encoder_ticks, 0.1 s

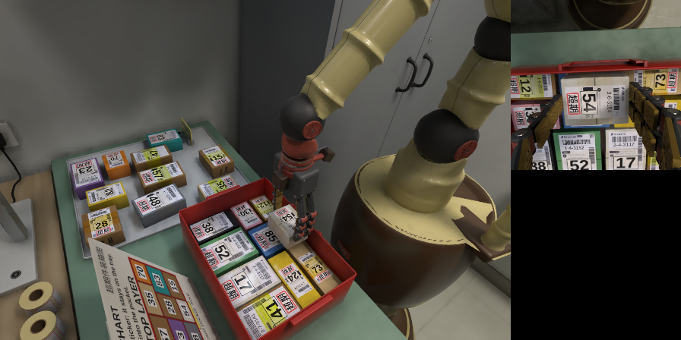R joints 1 -8 33 118 -1 40 -13, 401 -9 130, -5 -1 -100, -22 98 0, 84. Torso joints 157. Base. Camera 657 395 672, -28 -71 -65, -94 33 5
2060,1955,2426,3392,2037,2499,1900,84,157,0,0,2048

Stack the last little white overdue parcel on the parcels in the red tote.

2058,1966,2436,3400,2032,2465,1907,98,157,0,0,2048
